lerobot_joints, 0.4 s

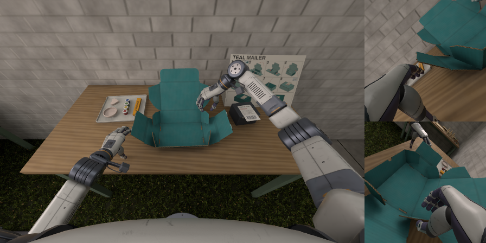R joints 62 28 -50 70 91 -86 -59, 606 -126 897, -3 0 -100, -4 100 0, 32, tips 15 24 124, 21 70 125, 4 70 125, -12 70 121, -28 73 109. L joints -23 34 -1 134 8 -45 25, 446 259 825, 44 -5 -90, -89 10 -44, 96, tips 15 17 121, 21 -110 122, 4 -111 123, -13 -111 119, -28 -109 99. Torso joints 659. Base. Head 0 50. Camera 127 0 1366, 64 0 -77, 0 -100 0
{"right_j1.pos": 62.3, "right_j2.pos": 27.8, "right_j3.pos": -50.4, "right_j4.pos": 69.7, "right_j5.pos": 90.7, "right_j6.pos": -86.2, "right_j7.pos": -59.3, "right_grip.pos": 33, "right_thumb_x.pos": 15.2, "right_thumb_y.pos": 23.5, "right_thumb_z.pos": 124.3, "right_index_x.pos": 20.7, "right_index_y.pos": 70.3, "right_index_z.pos": 125.3, "right_middle_x.pos": 3.8, "right_middle_y.pos": 70.3, "right_middle_z.pos": 125.1, "right_ring_x.pos": -12.0, "right_ring_y.pos": 70.3, "right_ring_z.pos": 121.3, "right_little_x.pos": -27.7, "right_little_y.pos": 72.7, "right_little_z.pos": 109.4, "left_j1.pos": -22.7, "left_j2.pos": 33.9, "left_j3.pos": -1.2, "left_j4.pos": 134.2, "left_j5.pos": 8.2, "left_j6.pos": -45.1, "left_j7.pos": 25.5, "left_grip.pos": 100, "left_thumb_x.pos": 14.9, "left_thumb_y.pos": 17.0, "left_thumb_z.pos": 120.8, "left_index_x.pos": 21.1, "left_index_y.pos": -110.1, "left_index_z.pos": 121.7, "left_middle_x.pos": 4.0, "left_middle_y.pos": -110.8, "left_middle_z.pos": 122.7, "left_ring_x.pos": -12.5, "left_ring_y.pos": -111.4, "left_ring_z.pos": 119.4, "left_little_x.pos": -27.7, "left_little_y.pos": -108.6, "left_little_z.pos": 99.4, "t1.pos": 658.8, "forward.pos": 0.0, "left.pos": 0.0, "turn_left.pos": 0.0, "pan.pos": 0.0, "tilt.pos": 49.9}

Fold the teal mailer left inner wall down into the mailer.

{"right_j1.pos": 59.0, "right_j2.pos": 27.4, "right_j3.pos": -50.8, "right_j4.pos": 68.4, "right_j5.pos": 89.3, "right_j6.pos": -83.5, "right_j7.pos": -62.1, "right_grip.pos": 25, "right_thumb_x.pos": 15.2, "right_thumb_y.pos": 28.1, "right_thumb_z.pos": 124.3, "right_index_x.pos": 20.7, "right_index_y.pos": 68.2, "right_index_z.pos": 125.3, "right_middle_x.pos": 3.8, "right_middle_y.pos": 69.3, "right_middle_z.pos": 125.1, "right_ring_x.pos": -12.0, "right_ring_y.pos": 67.3, "right_ring_z.pos": 121.3, "right_little_x.pos": -27.7, "right_little_y.pos": 68.7, "right_little_z.pos": 109.4, "left_j1.pos": -22.7, "left_j2.pos": 33.8, "left_j3.pos": -1.2, "left_j4.pos": 134.2, "left_j5.pos": 8.2, "left_j6.pos": -45.1, "left_j7.pos": 25.5, "left_grip.pos": 100, "left_thumb_x.pos": 14.9, "left_thumb_y.pos": 16.9, "left_thumb_z.pos": 120.3, "left_index_x.pos": 21.1, "left_index_y.pos": -109.9, "left_index_z.pos": 121.0, "left_middle_x.pos": 4.0, "left_middle_y.pos": -111.0, "left_middle_z.pos": 122.6, "left_ring_x.pos": -12.6, "left_ring_y.pos": -111.3, "left_ring_z.pos": 119.5, "left_little_x.pos": -27.8, "left_little_y.pos": -109.2, "left_little_z.pos": 98.9, "t1.pos": 658.8, "forward.pos": 0.0, "left.pos": -0.1, "turn_left.pos": 0.0, "pan.pos": 0.1, "tilt.pos": 49.9}
